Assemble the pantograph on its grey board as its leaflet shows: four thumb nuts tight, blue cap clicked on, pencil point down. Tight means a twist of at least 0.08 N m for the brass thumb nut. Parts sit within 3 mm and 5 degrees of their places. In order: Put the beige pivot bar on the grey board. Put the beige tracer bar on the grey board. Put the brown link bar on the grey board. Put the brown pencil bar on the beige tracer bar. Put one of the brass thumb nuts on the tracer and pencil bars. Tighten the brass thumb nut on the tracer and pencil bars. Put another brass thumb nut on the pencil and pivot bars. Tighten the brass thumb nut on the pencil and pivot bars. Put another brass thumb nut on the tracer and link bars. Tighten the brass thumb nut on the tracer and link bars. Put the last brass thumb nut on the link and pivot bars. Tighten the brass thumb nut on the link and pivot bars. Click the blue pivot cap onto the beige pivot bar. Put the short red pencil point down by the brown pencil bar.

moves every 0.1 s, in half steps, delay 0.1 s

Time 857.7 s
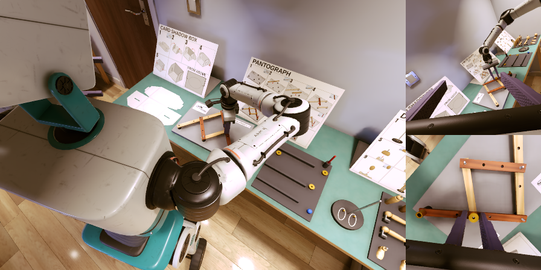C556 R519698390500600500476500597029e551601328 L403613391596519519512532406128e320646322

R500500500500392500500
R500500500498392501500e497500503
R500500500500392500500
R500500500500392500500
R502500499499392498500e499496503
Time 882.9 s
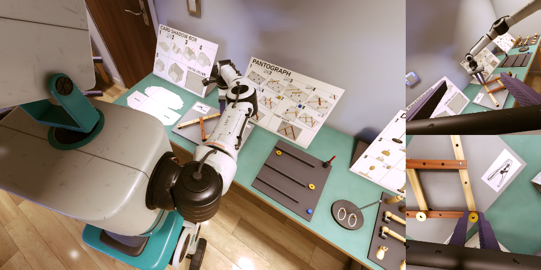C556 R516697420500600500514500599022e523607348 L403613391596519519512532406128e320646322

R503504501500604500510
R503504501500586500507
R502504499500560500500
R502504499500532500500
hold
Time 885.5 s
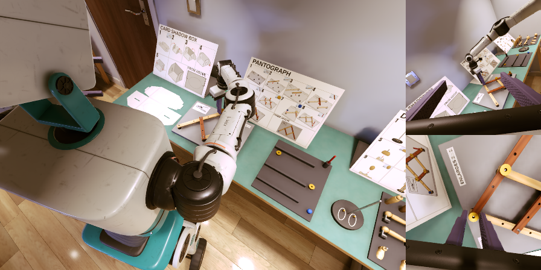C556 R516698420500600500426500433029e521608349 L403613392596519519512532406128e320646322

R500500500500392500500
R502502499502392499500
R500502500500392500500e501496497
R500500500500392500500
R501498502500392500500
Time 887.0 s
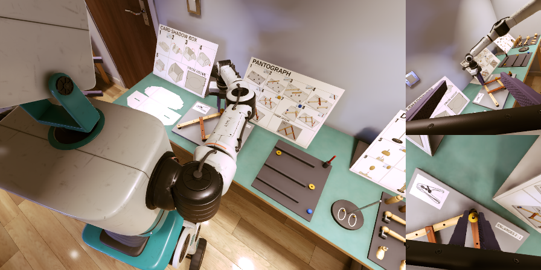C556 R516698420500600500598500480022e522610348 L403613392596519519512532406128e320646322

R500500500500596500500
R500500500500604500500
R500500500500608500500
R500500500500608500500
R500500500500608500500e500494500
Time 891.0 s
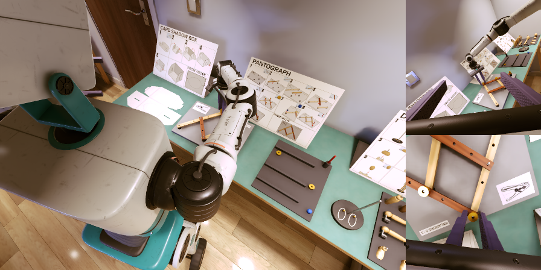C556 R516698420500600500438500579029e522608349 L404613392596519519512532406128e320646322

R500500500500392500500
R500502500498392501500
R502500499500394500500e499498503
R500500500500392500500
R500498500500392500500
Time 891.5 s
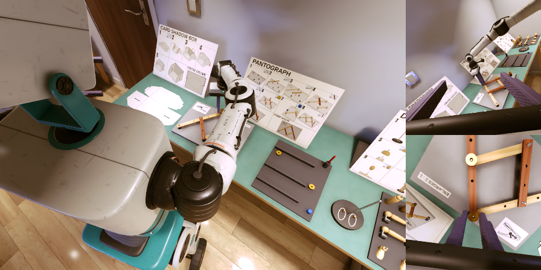C556 R516698420500600500400500497029e521608349 L403613392596519519512532406128e320646322

R498500501500392500500
R500500500500392500500
R500502500500392500500e499496498
R500500500500392500500
R500500500500392500500
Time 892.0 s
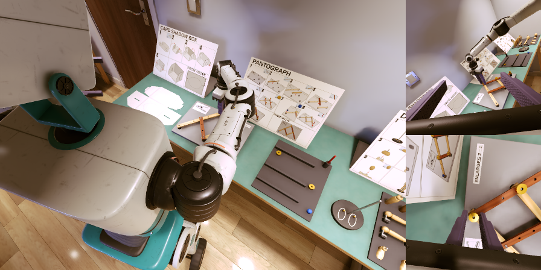C556 R516698420500600500453500412029e521609349 L403613392596519519512532406128e320646322

R500500500500392500500
R500500500500392500500
R500500500500394500500e503496497
R500500500500394500500
R501500502500396500488
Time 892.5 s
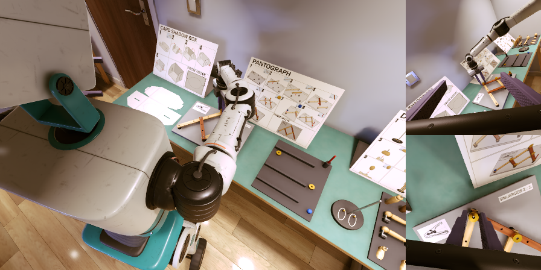C556 R516698420500600500552499414029e521609348 L403613392596519519512532406128e320646322

R500502500500414500500
R500500500501440502500
R500500500501468502500
R502500499500494500500
R500500500499518498500e496492501
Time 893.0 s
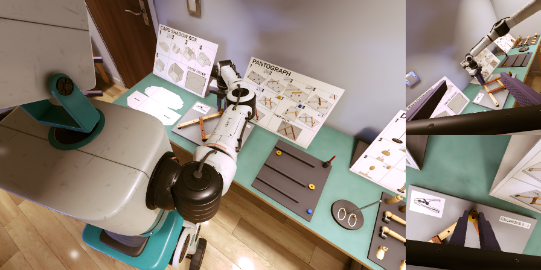C556 R516698420500600500590500457022e522610348 L403613391596519519512532406128e320646322

R500500500500540500500
R500500500500572500491
R500500500500596500500
R500500500500606500500
R500500500500608500500e499494503
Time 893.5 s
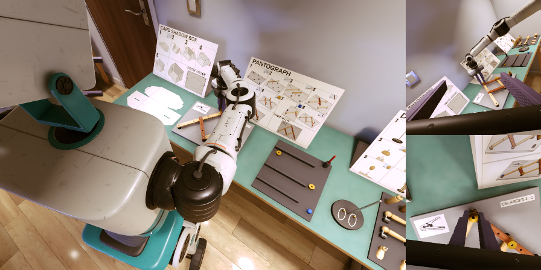C556 R516698420500600500539500408022e522609348 L403613391596519519512532406128e320646322

R500500500500608500500
R500500500500608500500
R498500501500608500500
R498502501500608500500
R498502501500608500500e496496501
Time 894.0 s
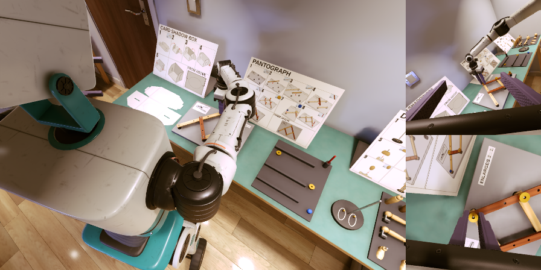C556 R516698420501600500449500414022e522609348 L404613391596519519512532406128e320646322

R499502503501608502500
R499502503501608502500
R501502502502608499500
R501502502502608499500e504494501
R501502502500608500500
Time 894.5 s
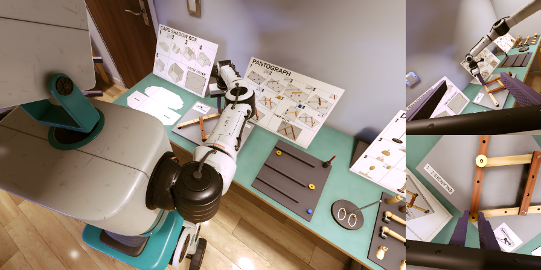C556 R516698420500600500401500511022e522608349 L403613391596519519512532406128e320646322

R501502502500608500500
R501502502502608499500
R501502502503608501500e506494500
R501502502501608502500
R501502502500608500500
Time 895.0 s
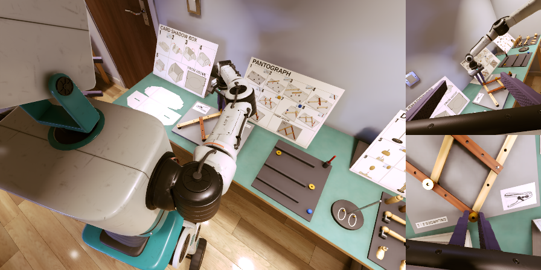C556 R516698420500600500451500587022e522608349 L403613391596519519512532406128e320646322

R501502502502608499500
R501502502502606499500
R503502501500608500500e496494501
R503502501500608500500
R501502502500604500510
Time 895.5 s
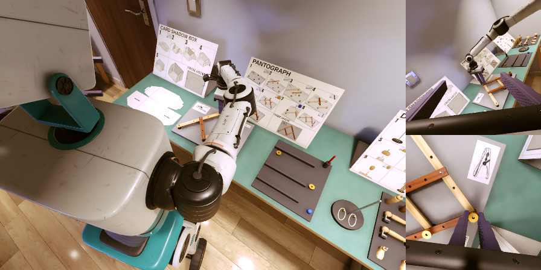C556 R516698420500600500550500587022e521607349 L403613391596519519512532406128e320646322

R501502502502584499507
R501502502502560499500
R500502500500532500500
hold
hold
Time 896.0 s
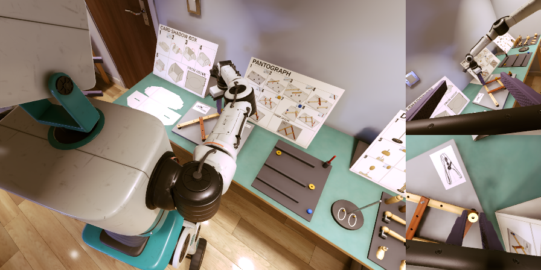C556 R516699420500600500590500544029e521607349 L403613392596519519512532406128e320646322

hold
hold
hold
R501500502500476500500
R500500500500448500500
R500500500500422500500e501494497
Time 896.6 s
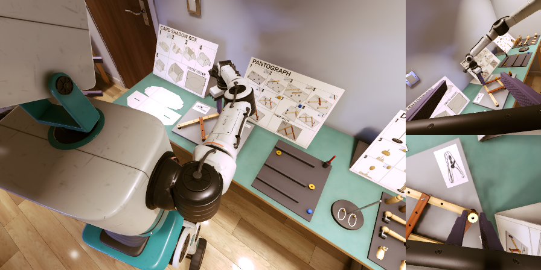C556 R516699420500600500583500556029e521608349 L403613392596519519512532406128e320646322

R502498499500402500500
R498498501500394500500
R500502500500392500500
R500502500500392500500
R502500499500394500500e500496500
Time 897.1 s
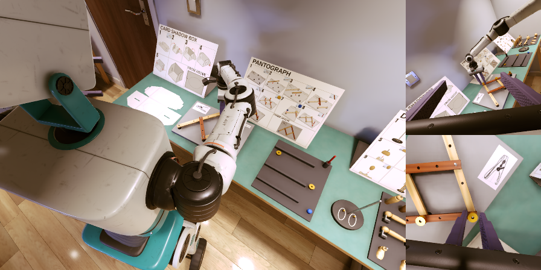C556 R516699420500600500502500600029e521608349 L403613392596519519512532406128e320646322

R500498500500392500500
R498498501500392500500
R499500498500392500500
R502500499500392500500
R502500499500392500500e497498503
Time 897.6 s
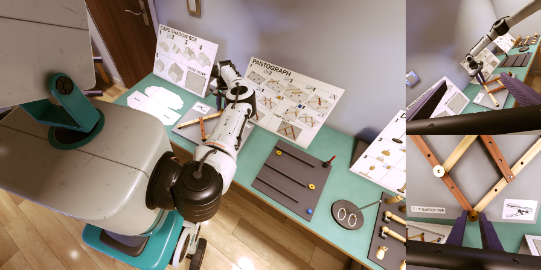C556 R516698420500600500410500543029e522609348 L403613391596519519512532406128e320646322

R500500500500392500500
R498500501500392500500
R500500500500392500500
R500500500500392500500
R500500500499394498500e499496498
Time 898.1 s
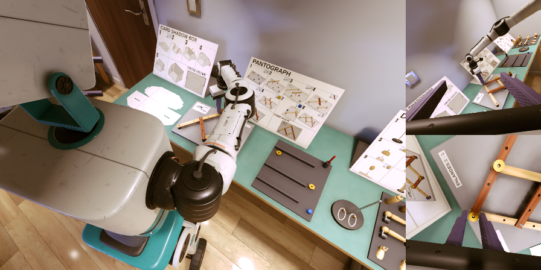C556 R516698420500600500412499452029e521609349 L403613392596519519512532406128e320646322

R500500500500394500500
R500500500500392500500
R500500500500392500500
R500500500500392500500e500496500
R500500500500392500500
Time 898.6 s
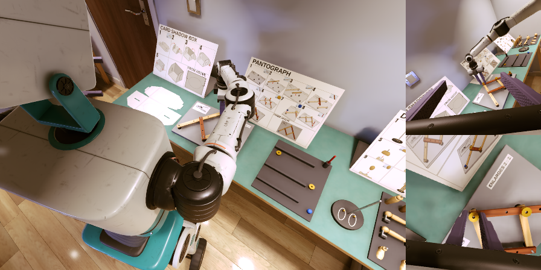C556 R516698420500600499497499400029e521609348 L404613391596519519512532406128e320646322

R500500500500392500500
R500502500500392500500
R500500500501396502488
R500500500501416502500e504496499
R501500502500440500500
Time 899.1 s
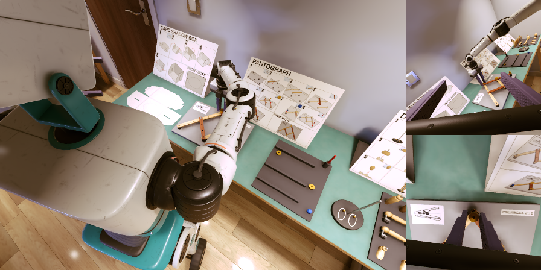C556 R516698420500600500583500444029e522610348 L403613392596519519512532406128e320646322

R501498502500468500500
R500500500500494500500
R500500500500518500500
R500500500500540500492
R500500500500570500492
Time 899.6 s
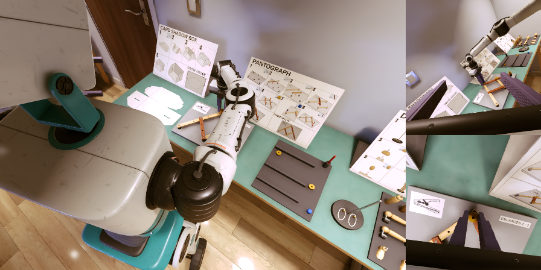C556 R516698420500600500585500448022e521609348 L403613392596519519512532406128e320646322

R500500500500596500500
R500500500500606500500e499494503
R500500500500608500500
R498500501499608498500
R498500501500608500500
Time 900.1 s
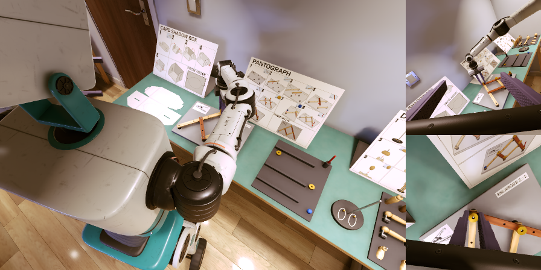C556 R516698420500600500514500401022e522609348 L403613391596519519512532406128e320646322

R498500501500608500500
R498500501500608500500e500494500
R499500503502608499500
R499500503502608499500
R501500502500608500500
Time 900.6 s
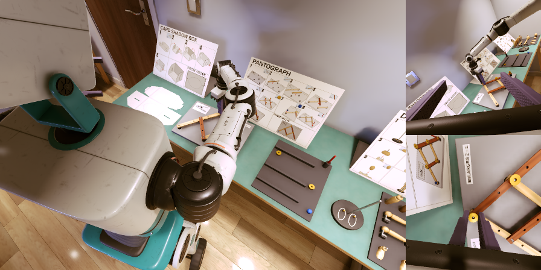C556 R516698420500600500415500447022e522609349 L403613391596519519512532406128e320646322

R501500502501608502500e499496503
R501500502502608499500
R501502502502608499500
R501502502500608500500
R501502502500608500500
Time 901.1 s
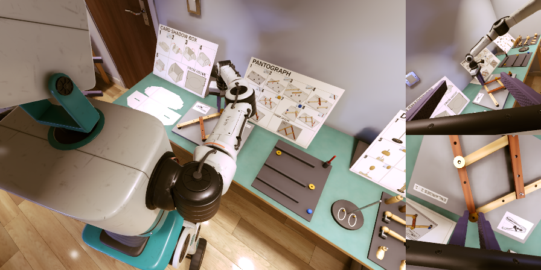C556 R516698420500600500411500546022e521608349 L403613391596519519512532406128e320646322

R501502502500608500500e498494501
R501502502503608501500
R501502502502608499500
R503502501500608500500
R503502501500608500500
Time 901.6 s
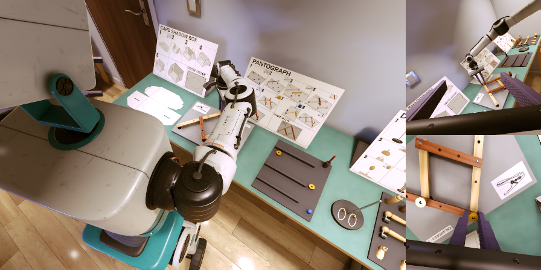C556 R516698420500600500495500600022e521608349 L403613391596519519512532406128e320646322

R503502501500608500500e499494498
R503502501502608499500
R503502501500604500510
R501502502500584500508
R500502500502560499500
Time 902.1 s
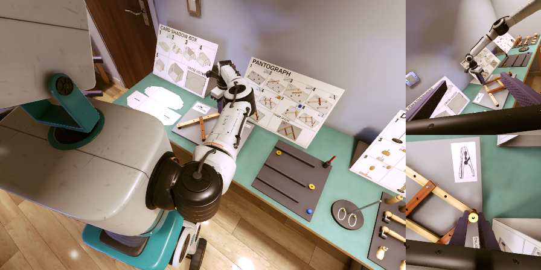C556 R516698420499600500575501566022e521607349 L403613391596519519512532406128e320646322

R500502500500532500500
R500498500500510500500
hold
hold
hold
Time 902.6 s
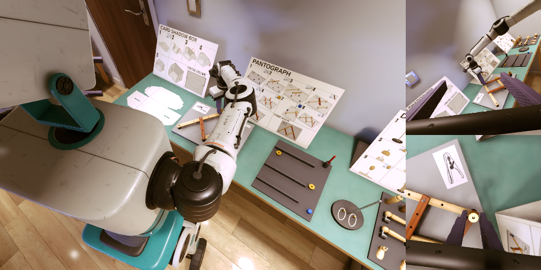C556 R516698420500600500587500549030e522607349 L403613391596519519512532406128e320646322

hold
R500500500500456500500e497496503
R500500500500412500500
R500500500500396500500
R500502500500394500500
R500500500500392500500
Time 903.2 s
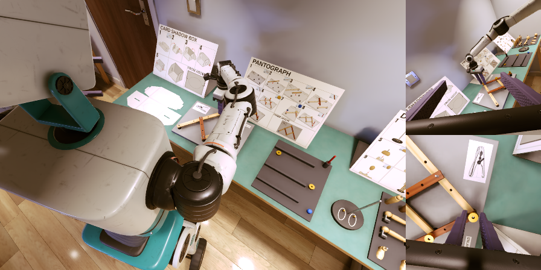C556 R516699420500600500531500595030e522608349 L403613392596519519512532406128e320646322

R500500500500392500500e498498501
R500500500500392500500
R500500500500392500500
R500500500500392500500
R502500499500392500500e500498500
